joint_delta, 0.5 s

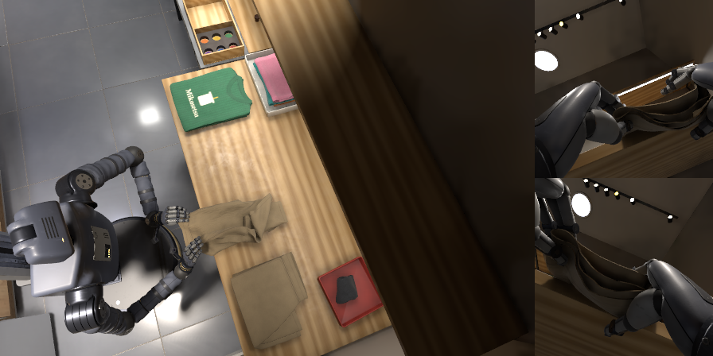R joints -4 14 -30 96 9 57 -7, 465 -50 751, 86 42 28, -30 -3 95, 85, tips 15 -2 126, 21 96 127, 4 101 125, -12 99 122, -28 101 104. L joints 35 37 -100 110 -107 -90 114, 414 55 748, 95 -27 13, 14 2 -99, 0, tips 16 -41 123, 20 -57 126, 3 -54 125, -13 -49 122, -27 -51 109. Torso joints 466. Base. Camera 594 -261 2136, 15 29 -95, 97 -25 7

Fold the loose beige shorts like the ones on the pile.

R467512506556507454495493t500502499i500497499m500491500r500492500l500492503 L500500500501500500500500t505463478i500525488m502510495r500500500l500499500 B500500500
